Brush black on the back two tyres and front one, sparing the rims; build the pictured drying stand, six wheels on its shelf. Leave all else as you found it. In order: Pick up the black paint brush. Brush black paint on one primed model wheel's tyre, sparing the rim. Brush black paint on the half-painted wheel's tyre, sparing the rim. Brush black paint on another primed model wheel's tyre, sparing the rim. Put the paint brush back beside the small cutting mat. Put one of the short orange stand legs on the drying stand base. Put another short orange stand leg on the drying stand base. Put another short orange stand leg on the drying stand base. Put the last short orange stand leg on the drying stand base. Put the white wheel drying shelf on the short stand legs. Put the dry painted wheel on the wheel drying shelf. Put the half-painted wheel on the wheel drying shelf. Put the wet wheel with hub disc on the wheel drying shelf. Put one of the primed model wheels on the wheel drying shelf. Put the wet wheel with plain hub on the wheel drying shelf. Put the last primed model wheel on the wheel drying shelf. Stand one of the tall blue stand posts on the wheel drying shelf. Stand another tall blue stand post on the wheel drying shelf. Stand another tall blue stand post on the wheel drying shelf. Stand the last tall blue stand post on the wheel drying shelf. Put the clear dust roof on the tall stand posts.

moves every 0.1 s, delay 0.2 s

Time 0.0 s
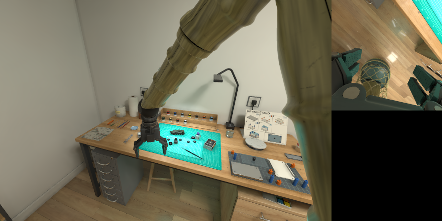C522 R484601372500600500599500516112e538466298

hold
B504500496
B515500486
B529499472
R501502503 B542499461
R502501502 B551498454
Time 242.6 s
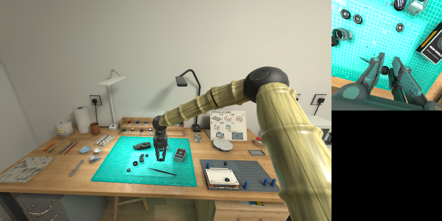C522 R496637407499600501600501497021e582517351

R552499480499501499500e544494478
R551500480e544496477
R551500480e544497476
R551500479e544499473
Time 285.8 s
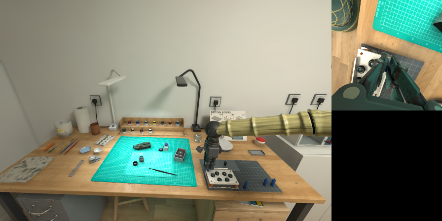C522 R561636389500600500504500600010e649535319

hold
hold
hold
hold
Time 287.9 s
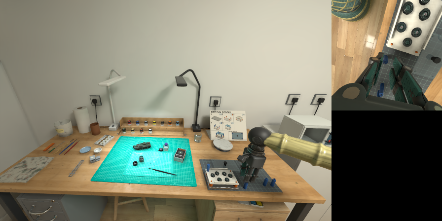C522 R605635370499600500503500600025e680571277

hold
R500510499
R501521498
R500524499
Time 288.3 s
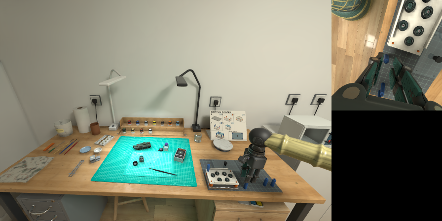C522 R606636370500600500503500600025e681572276

R499520500
R499511500
R499503499
hold
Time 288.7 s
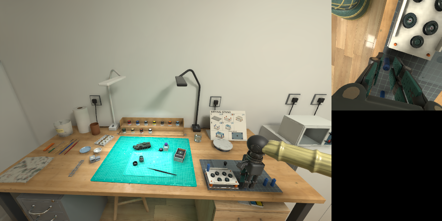C522 R606645370500600500503500600025e680573277

hold
R500499500500500500475
hold
hold
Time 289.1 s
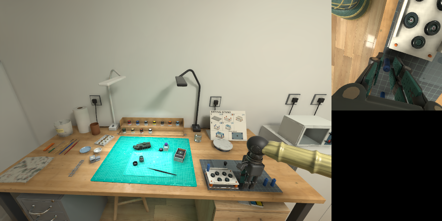C522 R606646370500600500503500600025e680573277

hold
R499497500
R499486500
R496474500
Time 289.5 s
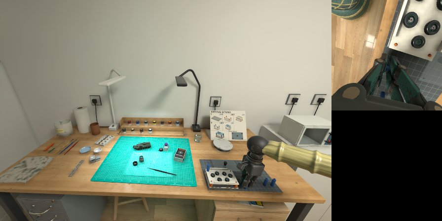C522 R606646370500600500503500600010e680573277

R484469500e496486509
R470471502e491471520
R457482503e484455530
R449491503
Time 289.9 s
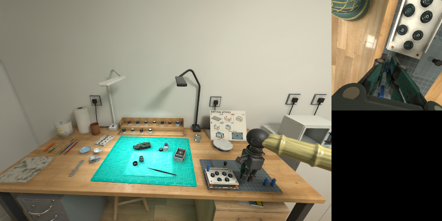C522 R601635370500600500503500600010e679570278

R446496502
R446497502
R447497502e469466538
R449498503e468472537
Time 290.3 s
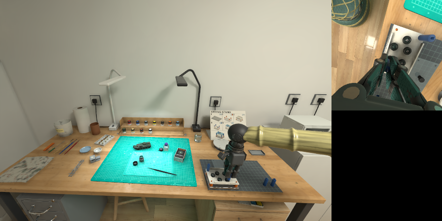C522 R579631371501600500503500600009e670549294

R461503502500501501500e475481528
R475507501e483491519
R489505501
R497502500
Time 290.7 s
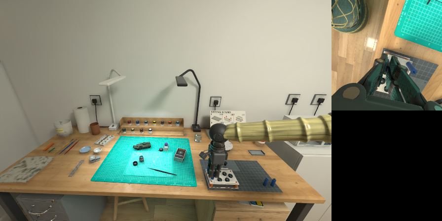C522 R560631372501600499504501600009e656536310

hold
hold
R503501500
R507502499
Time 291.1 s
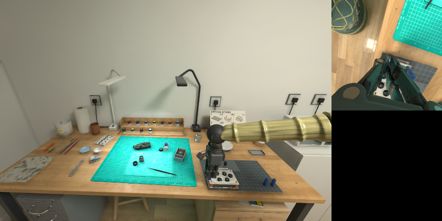C522 R558632372500600500504500600009e654535312

R507502499
R504502499
R501503500
R500503500
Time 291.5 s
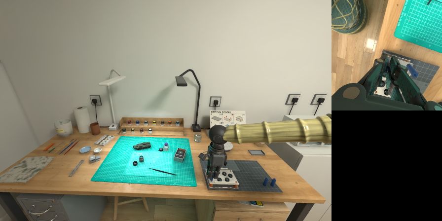C522 R560633372500600500504500600009e655536311

R500504499
R500505499
R500505500
R499504500
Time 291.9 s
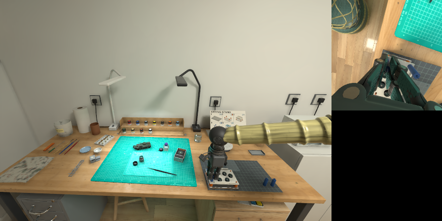C522 R561635372500600500504500600009e656537311

hold
hold
R500501500
hold
R500501500500500500516
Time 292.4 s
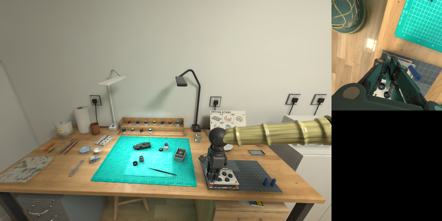C522 R561636372500600500504500600009e655537311

hold
hold
hold
hold
hold
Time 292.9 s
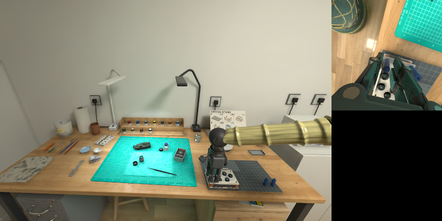C522 R561636372500600500504500600026e655537311

R500486500
R502472500e506496489
R514470500e514503481
R530477501e522512473
R543491501e528524468
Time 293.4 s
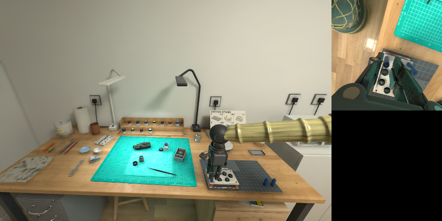C522 R561630372500600500504500600026e657536309

R550504501
R553509501
R553509502
R553509502
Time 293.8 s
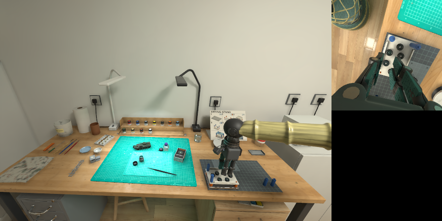C522 R579625372499600500504500600026e668546295

R553509502
R553509501500499499500
R553509501
R553510502500500499500
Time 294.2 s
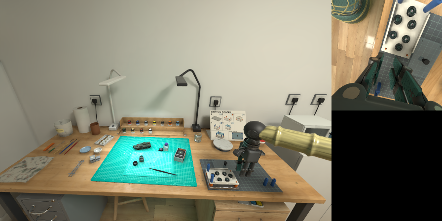C522 R602629373499600500504500600026e678564280

R551510502e506540479
R543508501e503527484
R531505501
R516502501
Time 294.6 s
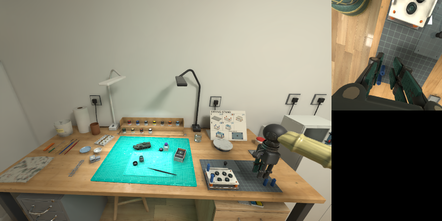C522 R626633374499600500504500600026e682586268

hold
hold
hold
hold
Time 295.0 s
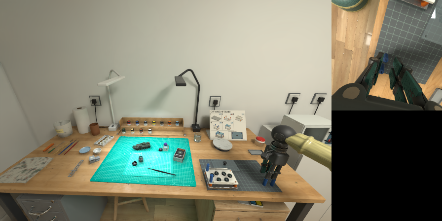C522 R633635374499600500504500600026e681590265

hold
R497499499
R497499499
hold
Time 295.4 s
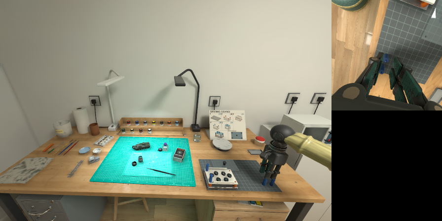C522 R632635374500600500504500600026e681589266

hold
hold
hold
R501512499
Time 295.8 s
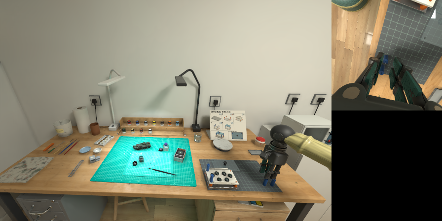C522 R633634374500600500504500600026e682589266

R500522498
R499524498
R499521499
R499512500
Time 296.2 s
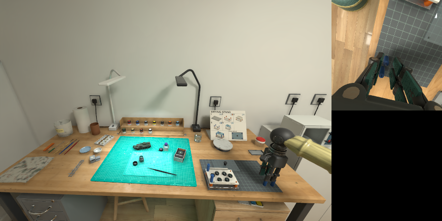C522 R634639374500600500504500600026e683591265

hold
hold
hold
hold
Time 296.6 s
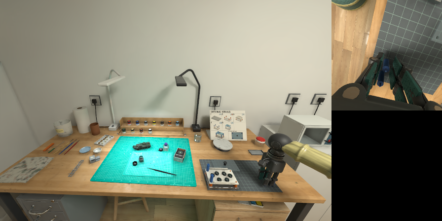C522 R633645374500600500504500600026e682591264

R500500499
R501500500
R501500500
hold
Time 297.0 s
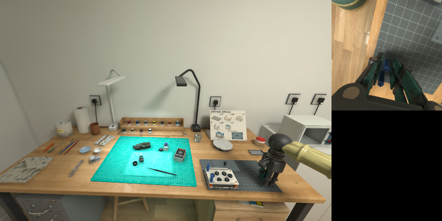C522 R634645374500600500504500600026e683591264

hold
hold
R499499500500500500475
hold
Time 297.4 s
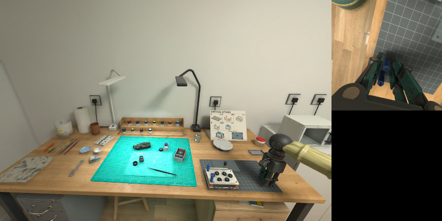C522 R635646374500600500504500600026e683592264

hold
hold
R494496499
R484490498
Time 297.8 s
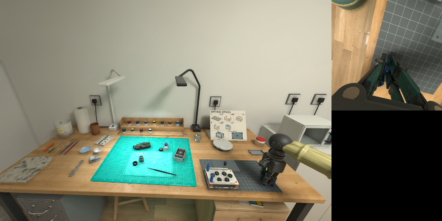C522 R634645374500600500504500600010e683592264

R471485498
R459484497
R451485497
R448485496
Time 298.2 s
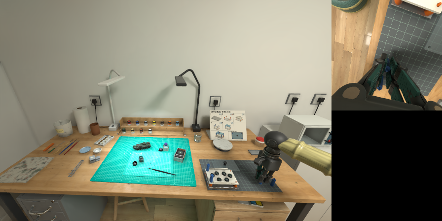C522 R624641373500600500504500600010e682588267

R447485496
R448485496
R455487497
R466490498
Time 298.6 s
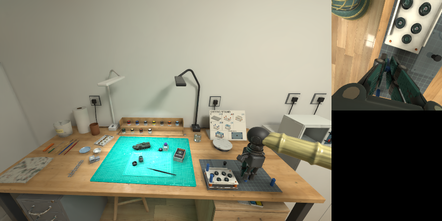C522 R602635371501600500504500600010e678571278

R479495499
R493499500
hold
hold
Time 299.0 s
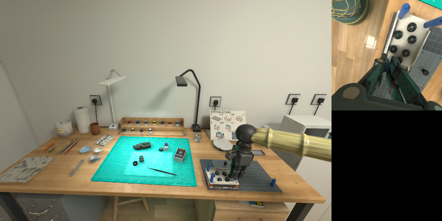C522 R590631371500600500503500600010e675558287

hold
R503501499
R506502499
R506504499
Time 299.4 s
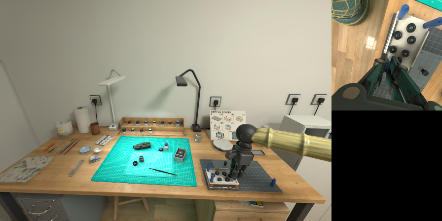C522 R590631371500600500503500600010e675558287

R505506499
R502506499
R500504500
R499504500
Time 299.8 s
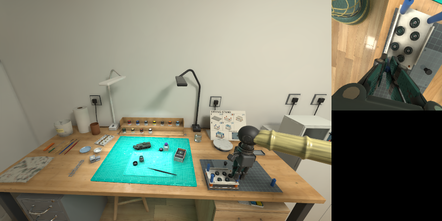C522 R593633370499600500503500600010e676561285

R499504500
R500504500
R500504500
hold
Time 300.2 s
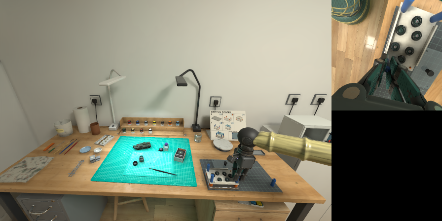C522 R593635371500600500503500600010e676561286

hold
R499501499500500500516
hold
hold
